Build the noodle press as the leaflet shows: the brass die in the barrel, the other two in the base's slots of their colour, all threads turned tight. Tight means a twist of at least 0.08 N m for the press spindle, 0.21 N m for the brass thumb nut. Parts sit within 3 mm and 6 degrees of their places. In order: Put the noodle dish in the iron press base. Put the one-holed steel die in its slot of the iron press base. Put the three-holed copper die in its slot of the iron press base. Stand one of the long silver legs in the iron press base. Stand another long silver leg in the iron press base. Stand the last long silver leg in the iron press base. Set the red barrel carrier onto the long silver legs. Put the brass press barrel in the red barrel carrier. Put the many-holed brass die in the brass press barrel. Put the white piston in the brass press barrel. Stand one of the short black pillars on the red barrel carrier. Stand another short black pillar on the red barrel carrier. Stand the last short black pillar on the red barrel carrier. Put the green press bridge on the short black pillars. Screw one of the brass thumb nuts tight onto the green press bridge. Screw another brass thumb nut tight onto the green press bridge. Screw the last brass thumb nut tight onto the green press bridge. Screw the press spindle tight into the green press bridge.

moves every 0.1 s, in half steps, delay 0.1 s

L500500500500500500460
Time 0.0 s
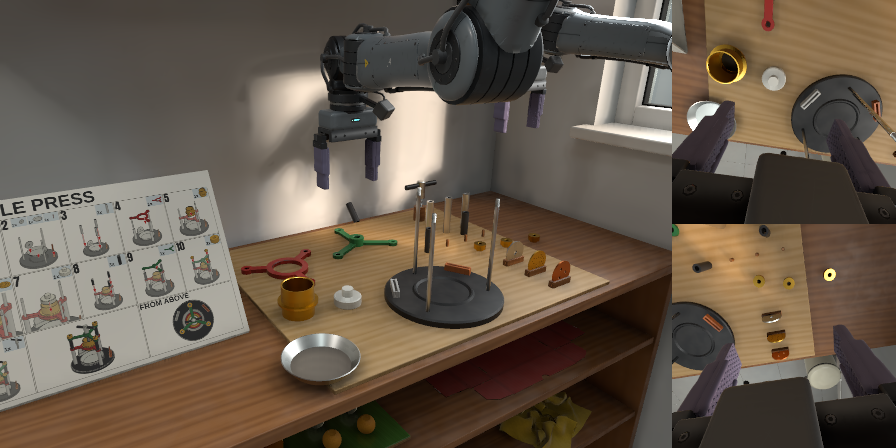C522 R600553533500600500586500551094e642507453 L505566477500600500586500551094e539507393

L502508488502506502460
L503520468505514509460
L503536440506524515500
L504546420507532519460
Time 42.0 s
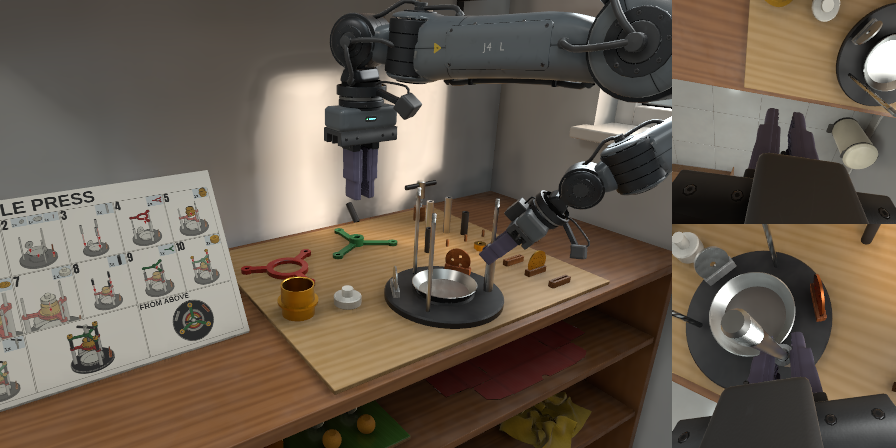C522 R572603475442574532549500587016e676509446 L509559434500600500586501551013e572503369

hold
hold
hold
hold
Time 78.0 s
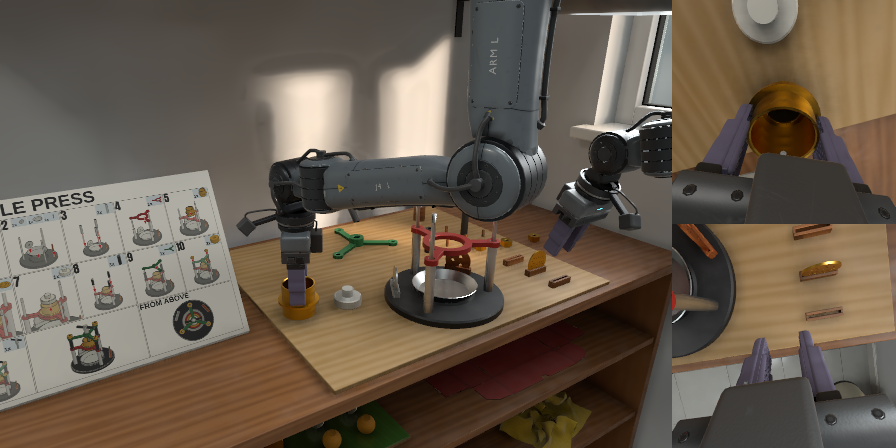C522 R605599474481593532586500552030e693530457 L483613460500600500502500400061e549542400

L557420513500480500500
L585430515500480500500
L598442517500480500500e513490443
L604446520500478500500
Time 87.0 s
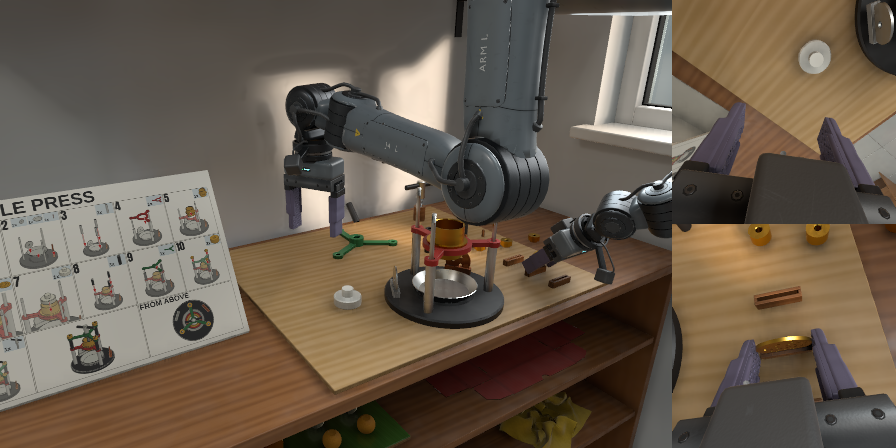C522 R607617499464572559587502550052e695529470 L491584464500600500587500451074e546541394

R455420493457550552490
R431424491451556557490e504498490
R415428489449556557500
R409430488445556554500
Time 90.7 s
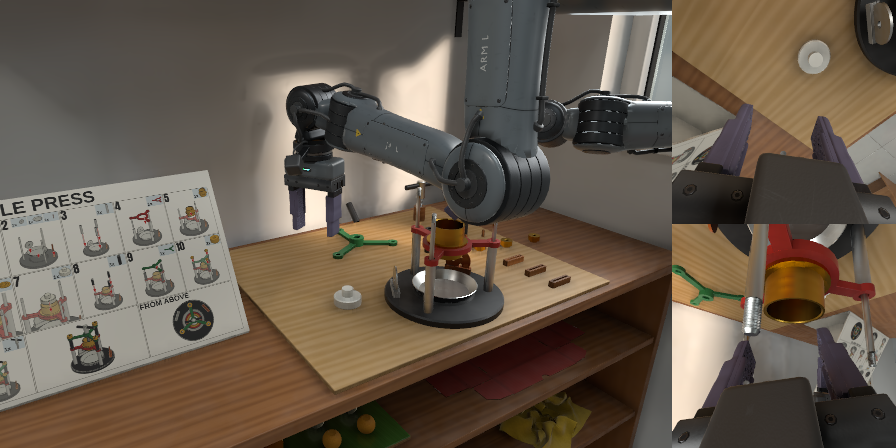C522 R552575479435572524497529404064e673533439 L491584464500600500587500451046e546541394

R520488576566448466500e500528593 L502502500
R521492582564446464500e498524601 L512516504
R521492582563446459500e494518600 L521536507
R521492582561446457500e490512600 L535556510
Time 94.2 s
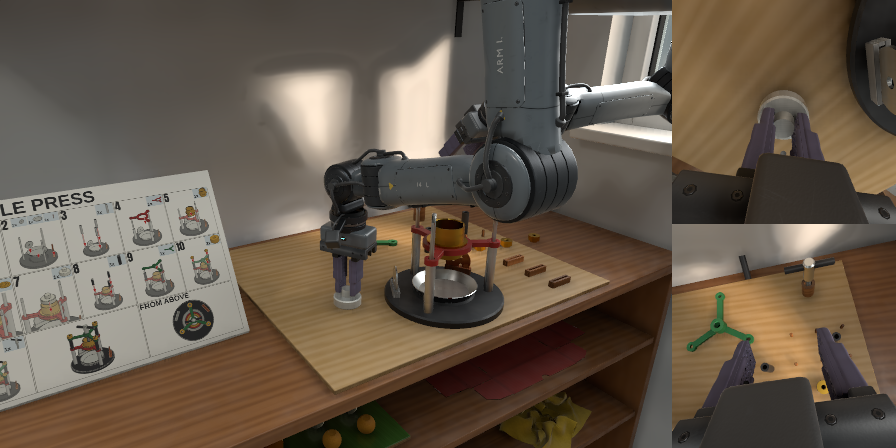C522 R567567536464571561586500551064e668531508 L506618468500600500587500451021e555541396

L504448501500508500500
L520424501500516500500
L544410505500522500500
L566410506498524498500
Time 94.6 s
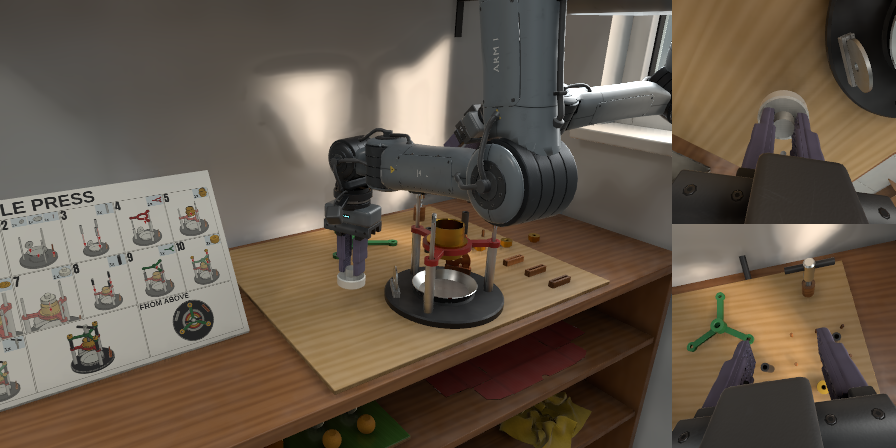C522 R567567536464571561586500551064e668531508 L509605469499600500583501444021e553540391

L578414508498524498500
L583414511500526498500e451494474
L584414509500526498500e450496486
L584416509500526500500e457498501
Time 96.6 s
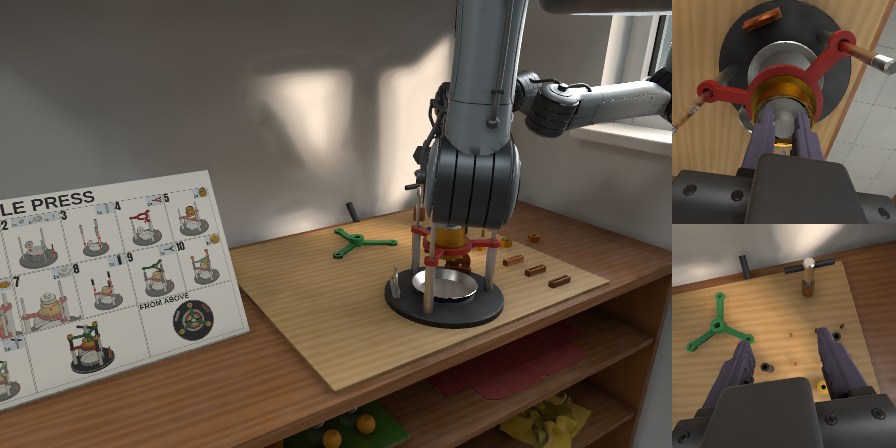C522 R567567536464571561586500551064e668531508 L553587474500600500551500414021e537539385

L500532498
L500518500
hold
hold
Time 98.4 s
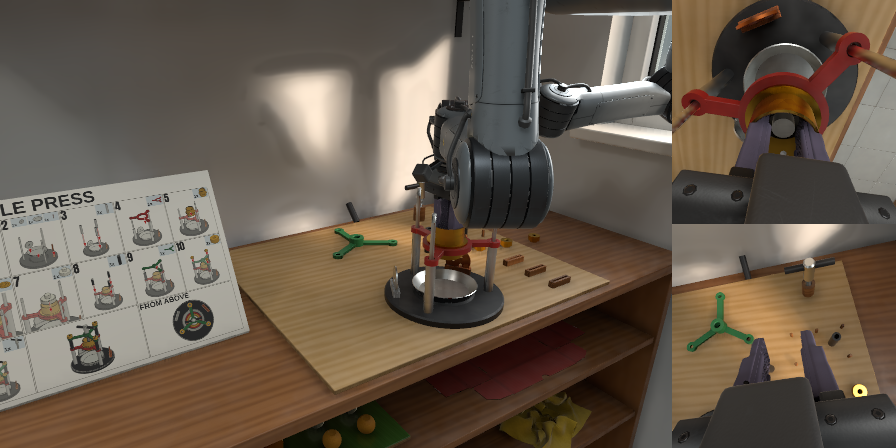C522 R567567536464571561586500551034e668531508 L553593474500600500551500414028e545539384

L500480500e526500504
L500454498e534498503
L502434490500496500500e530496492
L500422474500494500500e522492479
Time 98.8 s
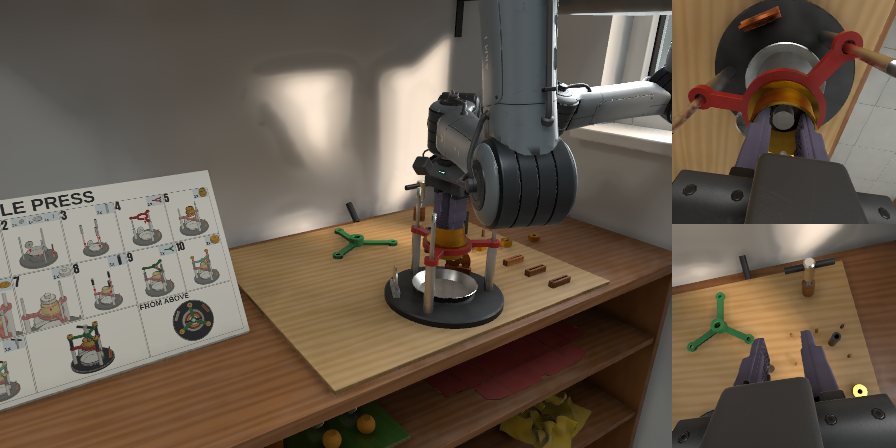C522 R567567536464571561586500551034e668531508 L553586474500600500551500414027e552539384

L501432439502492500500e513480443
L503454403502490500500
R507514505500494498500 L491478387502488502500
R518532513498486498500 L478496393502484502500
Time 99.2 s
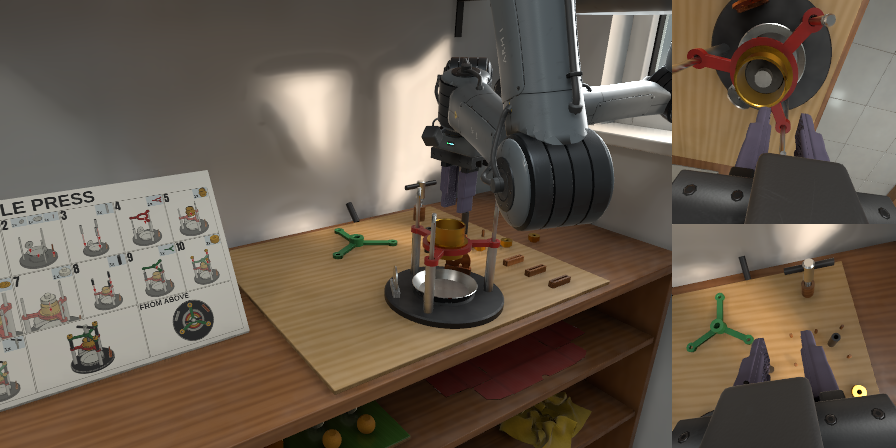C522 R567567536464571561586500551034e668530508 L553574461500600502556502417028e554534372

R529544523498482498500 L469512414506476501500
R535552524498478500500 L454528442510462502500
R533558523498476500500 L439538462512454502500
R542568529498472500500 L429550473514448502500
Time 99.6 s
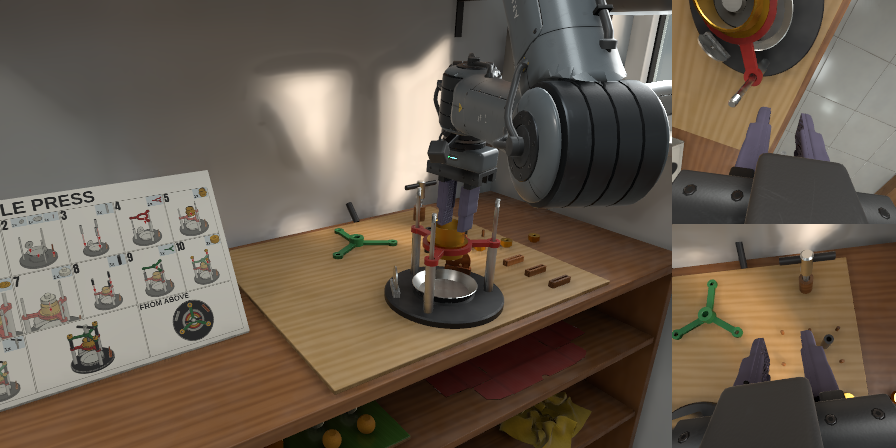C522 R572576540458572555579499561034e683528501 L546576442498600506571506430028e548520349

R551582536498464502500e556460517 L415562476516442501500
R555590537498462502500e542460529 L400570478518438499500e649500531
R559586540502464502500 L403572475519436497500
R534574532501470504500 L393570473519436497500
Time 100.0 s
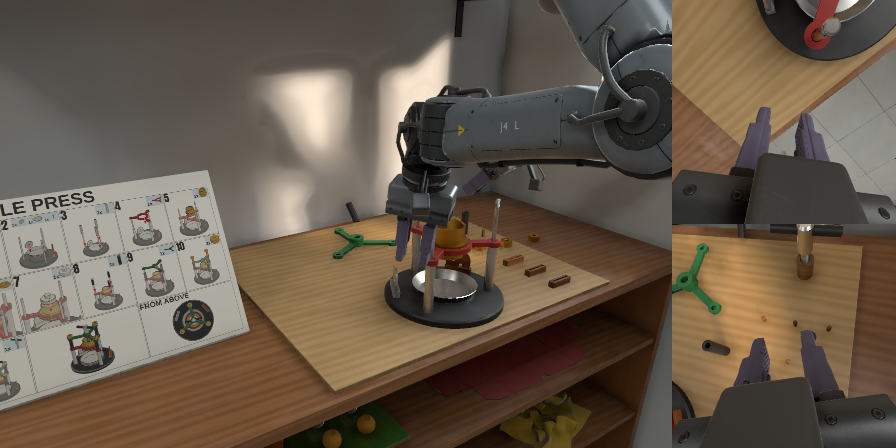C522 R583593548446572543562500578034e694521503 L529589437493598516594512468028e568515348

R511556522500482502500 L401572472521438493500e523536558
R502532514500492500500 L405570475522440491500e487538543
R497514504500496500500 L405564475522442491500
L422554480517452493500
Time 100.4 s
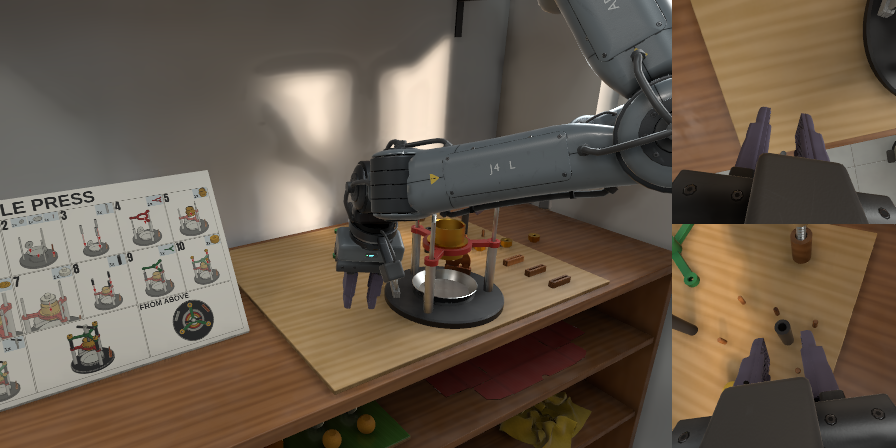C522 R587606553439571535549500587034e693520506 L506605431488596527598508516028e575523361

L445540487513464494500
L467524493509478495500
L486510496
hold
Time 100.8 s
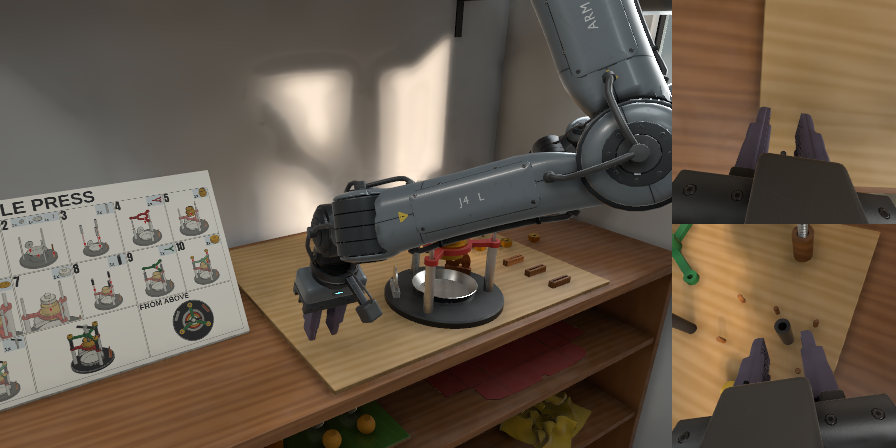C522 R587606553438571534549500587034e693520506 L493614427484593533590500543028e570529368

hold
hold
hold
R484508510502500500500
R469518519
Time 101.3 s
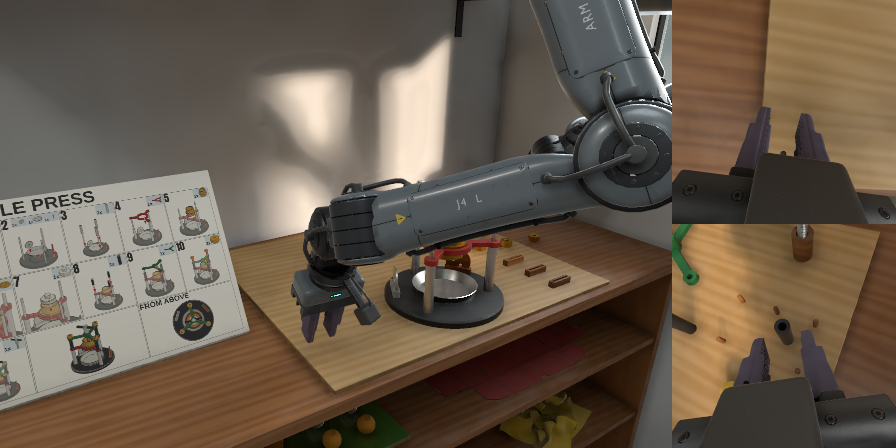C522 R587606553438571534549500587034e693520506 L493614427484593533590500544028e570529368

R467524519
R475526514
R480526511
R480522509
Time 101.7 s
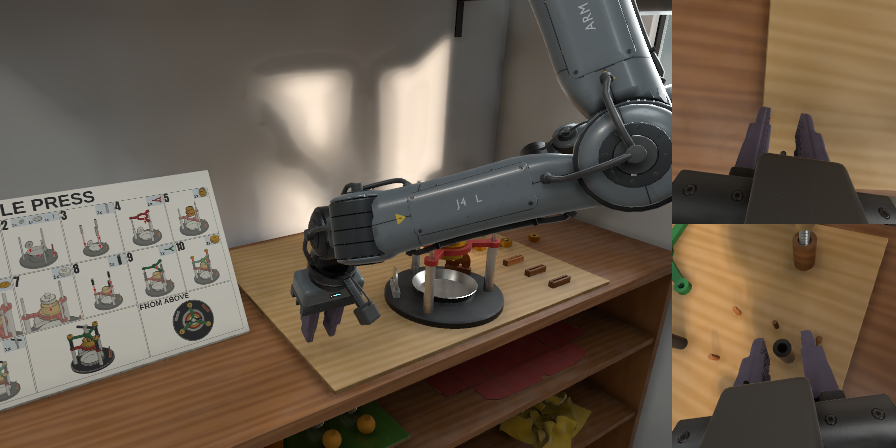C522 R580612557438571535549500587034e684525507 L493614427484593533590500544028e570529368

R487512506
hold
hold
hold
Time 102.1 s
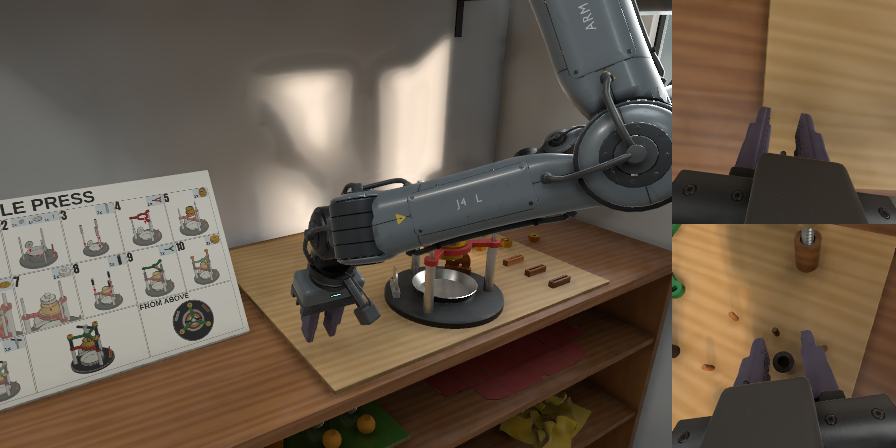C522 R578614558438571535549500587034e681526507 L493614427484593533590500544028e570529368

R500500500500500500466
hold
hold
hold
hold
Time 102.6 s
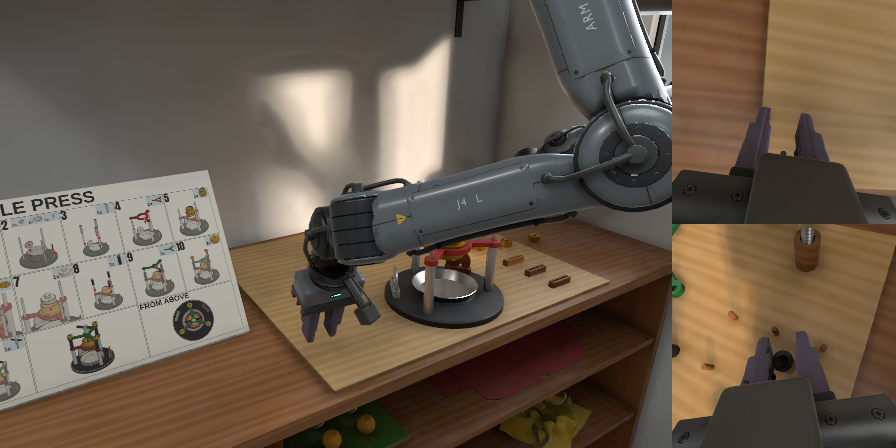C522 R578614558438571535549500587017e681526507 L493614427484593533590500544028e570529368

hold
R500496500
R500472498
R499446492
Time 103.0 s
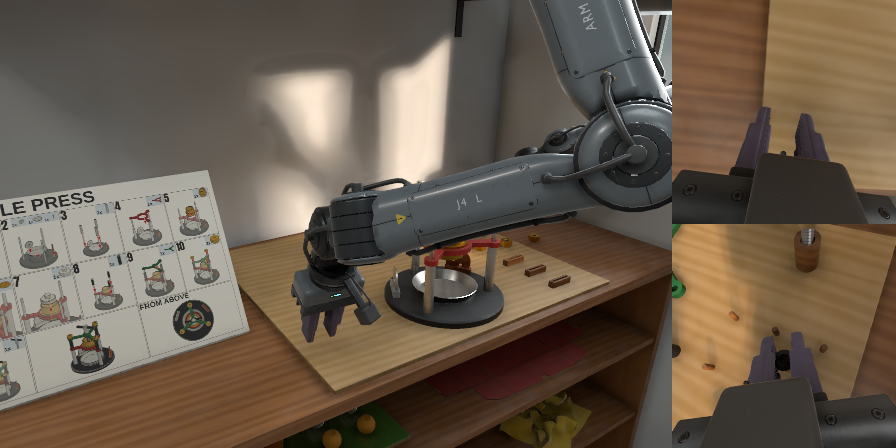C522 R578613558438571535549500587016e681526507 L493614427484593533590500544028e570529368

R497428465
R496420437
R494424412e545482487
R492434397e538488480
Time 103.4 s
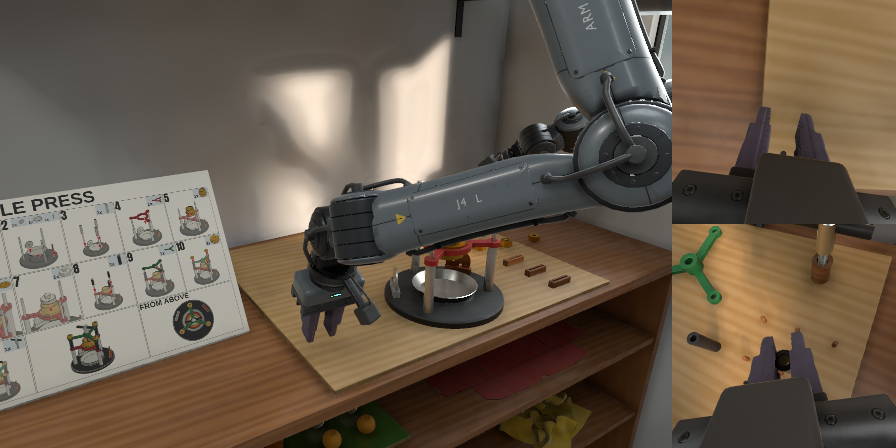C522 R578597548439571535549499587016e690522506 L493614427484593533590500544028e570529368

R491438391e529494472
R491440389
R493440392
R492440394
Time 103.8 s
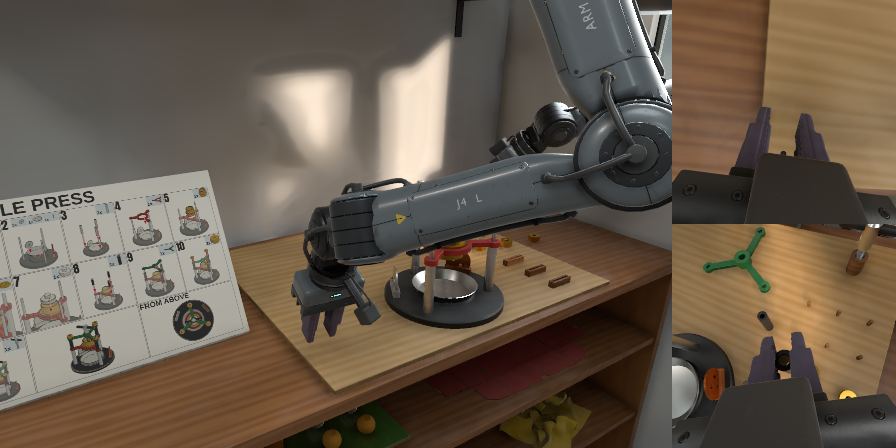C522 R576583524438571535549500587016e697520501 L493614427484593533590500544028e570529368

R490438393
R489438391
R491442391
R491444391
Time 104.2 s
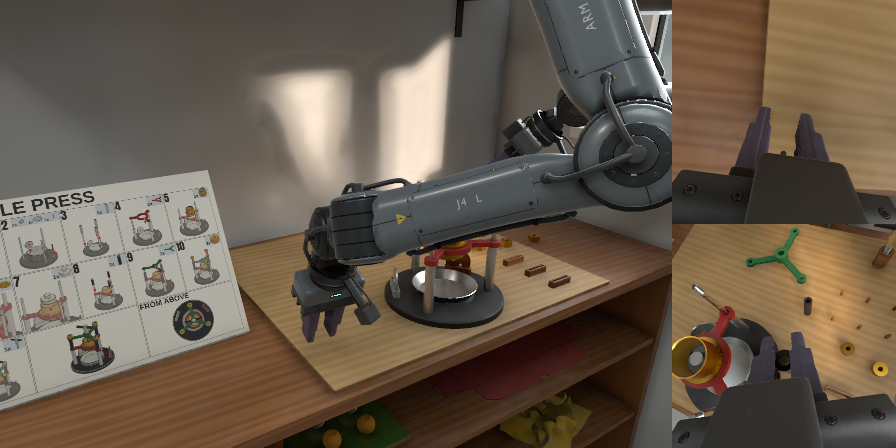C522 R574569500438571534548500587016e697525489 L493614427484593533590500544028e570529368

R492448394
R493458404
R495482430
R496506459
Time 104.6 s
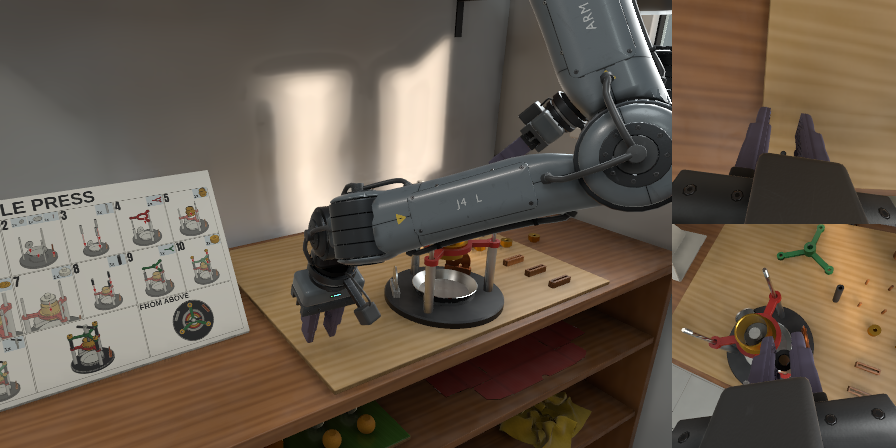C522 R573559478438571534549500587016e688533463 L493614427484593533590500544028e570529368

R499510484500500500500
hold
hold
hold
R500500500
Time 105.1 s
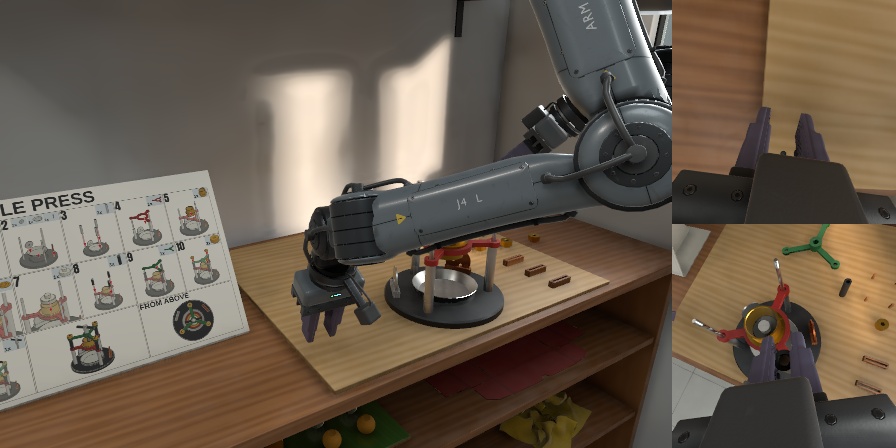C522 R573561475438571534549500587016e687533458 L493614427484593533590500544028e570529368

R500502500502500502500
R495508503505500509500
R491514507508500515500
R493518507508500513500
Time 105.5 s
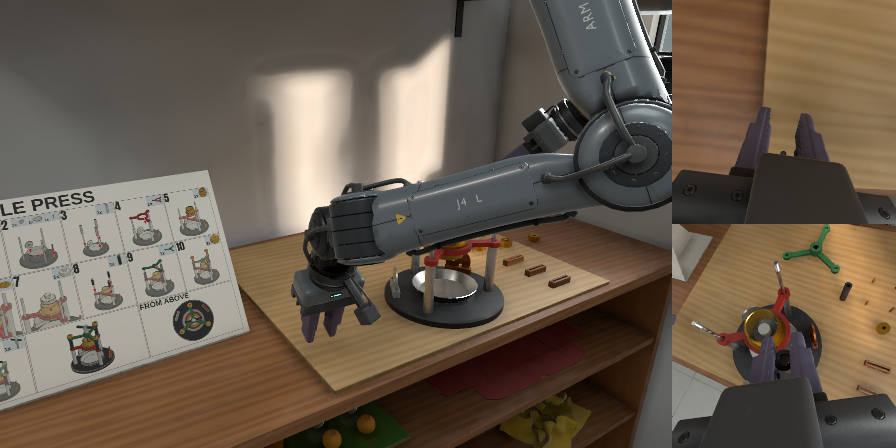C522 R572562475435567536549500587016e688532460 L493614427484593533590500544028e570529368

R495522503
R498532500e504500525
R500546500500500502500e504500527
R500566502
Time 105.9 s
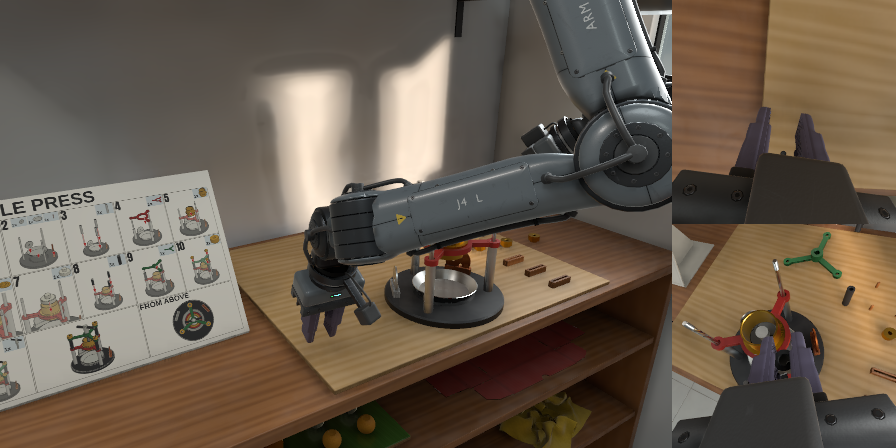C522 R571568476432563538549500587016e691531466 L493614427484593533590500544028e570529368

R502586500
R504576499
R505552497
R505526497
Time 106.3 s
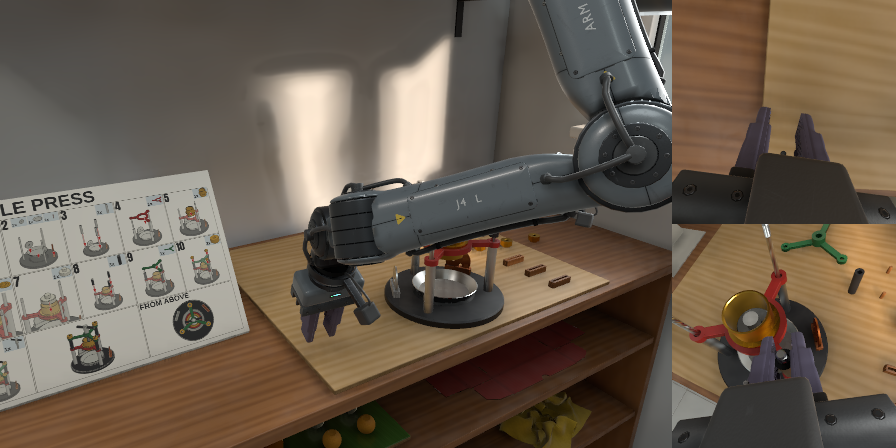C522 R571583476432563538549501587016e690532470 L493614427484593533590500544028e570529368

R505508497
hold
hold
R507508497500500498518
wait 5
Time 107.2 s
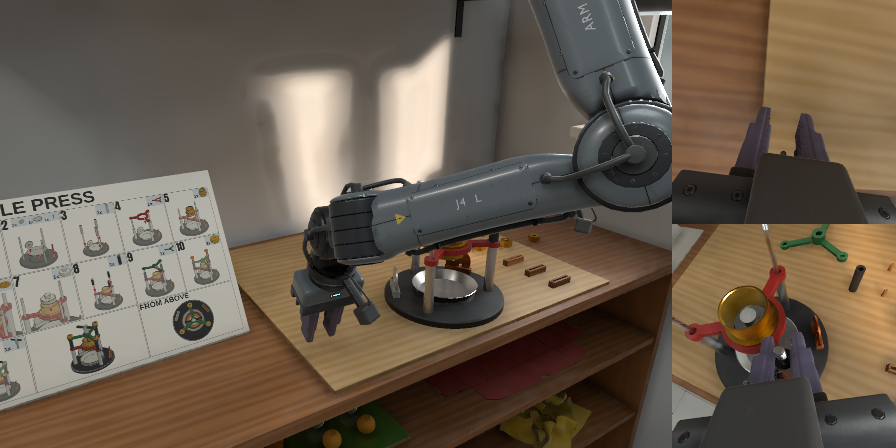C522 R571584476431562538549500587016e690532470 L492614427484593533590500544028e570529368

hold
hold
hold
hold
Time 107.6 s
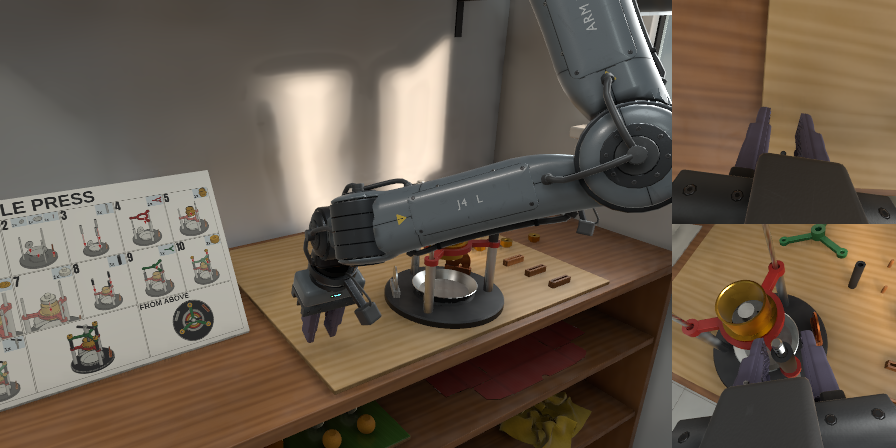C522 R572585476432563538549500587034e690532470 L493614427484593533590500544028e570529368

R507492495
R525476486
R538460480
R542444478498500498500
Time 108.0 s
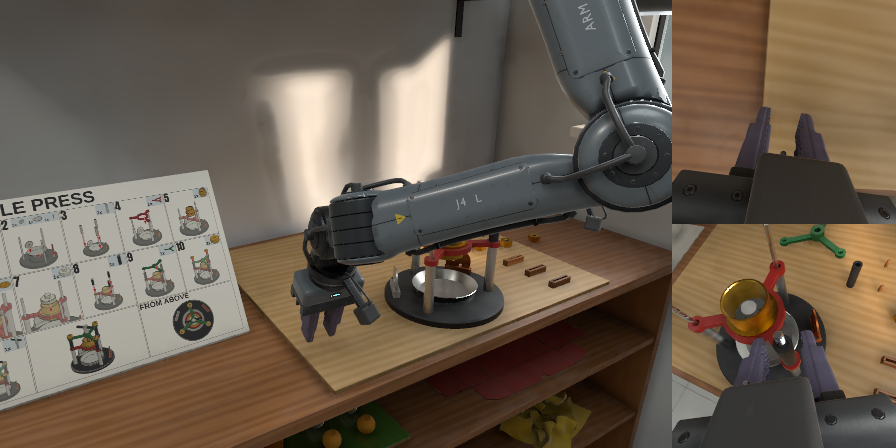C522 R576580473432563538549500587034e695529469 L493614427484593533590500544028e570529368

R524426490e520486487
R494410511499500496500e493504483
R473440542499500496500
R466504572499500496500
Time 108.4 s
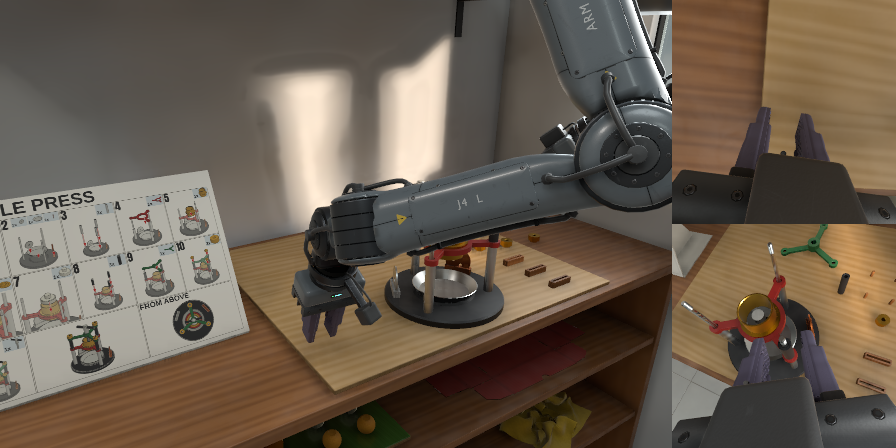C522 R578565474433565537549500587034e697528466 L493614427484593533590500544028e570529368

R468552590499500496500
R471572595
R474578591498500498500
R474580589496500497500
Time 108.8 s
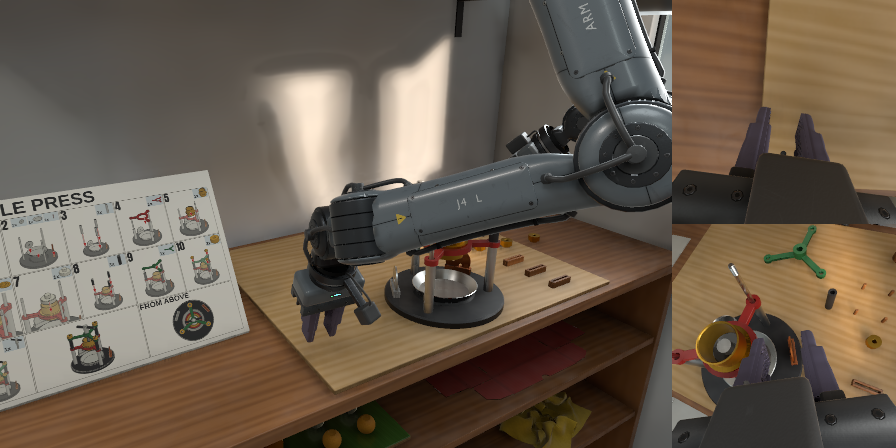C522 R570578495436567537549499587034e691530483 L493614427484593533590500544028e570529368

R474578589496500497500
R474578589497500495500
R475576585
R477572581498498498500
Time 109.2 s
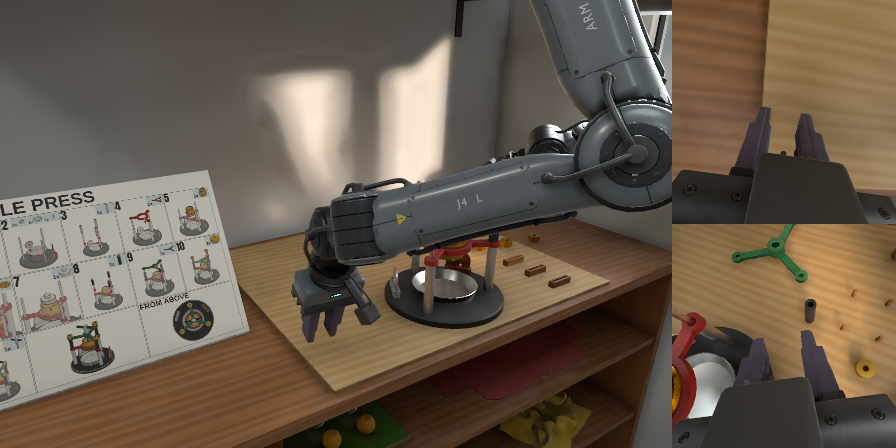C522 R564595515437569536549500587034e684531493 L493614427484593533590500544028e570529368

R480562566498498498500e459508528
R479546543498500498500
R482528522
R493512507
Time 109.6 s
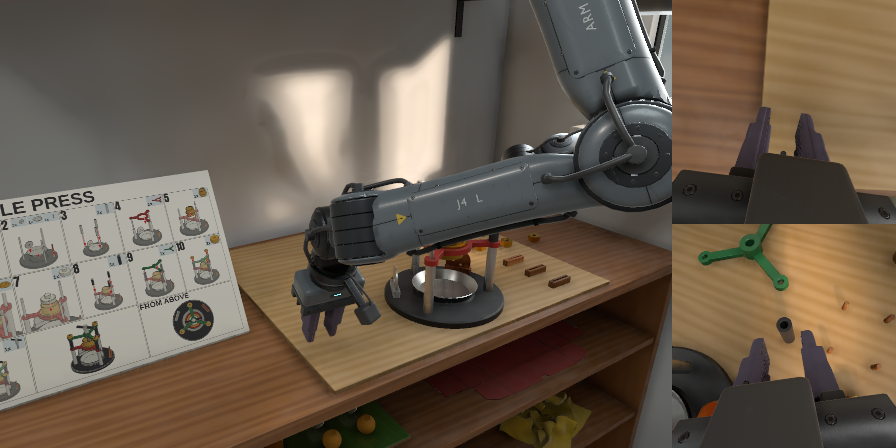C522 R560605525438570535549500587034e678532496 L493614427484593533590500544028e570529368

hold
hold
hold
R489512506
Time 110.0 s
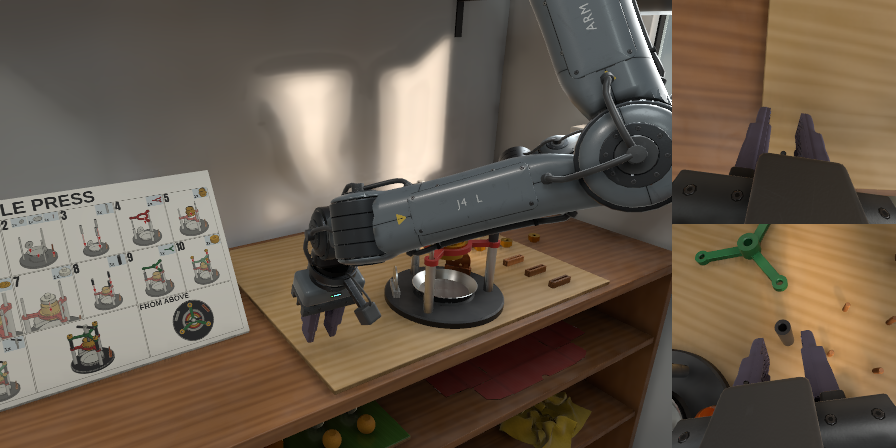C522 R559606525438571535549500587034e676533497 L493614427484593533590500544028e570529368

R480524513
R474524514
R478522513
R482522511
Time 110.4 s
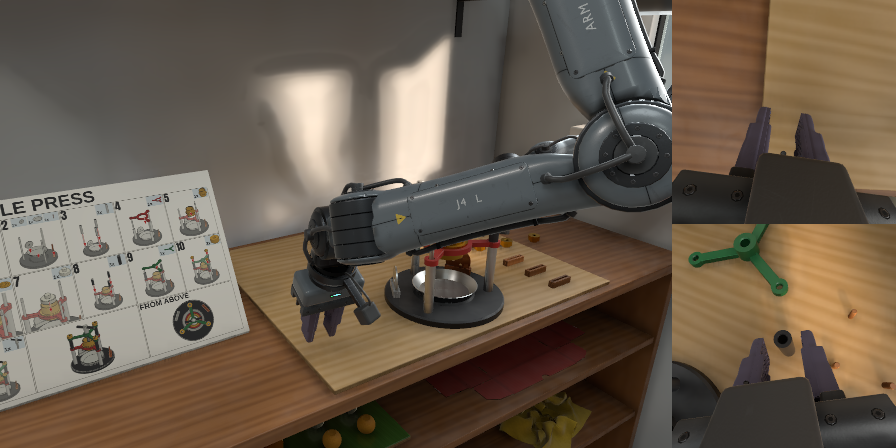C522 R555611528438571535549500587034e671534497 L493614427484593533590500544028e570529368

R484520510
R489512504
hold
hold
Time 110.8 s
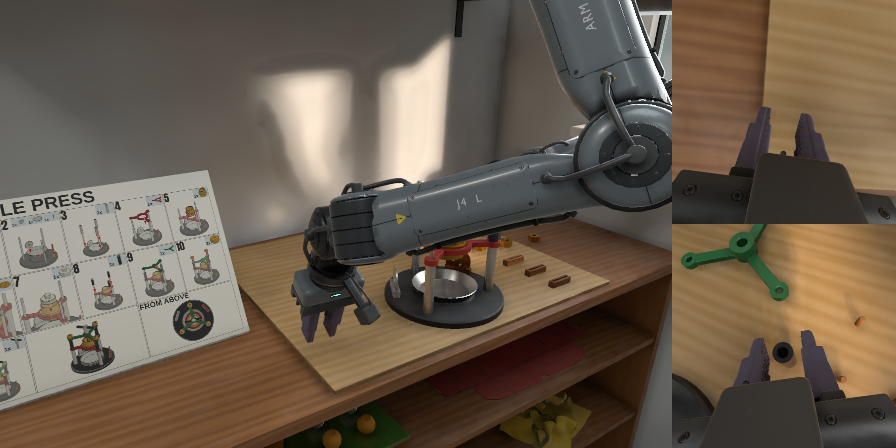C522 R552614530438571535549500587034e666536497 L493614427484593533590500544028e570529368

hold
R500500500500500500466
hold
hold
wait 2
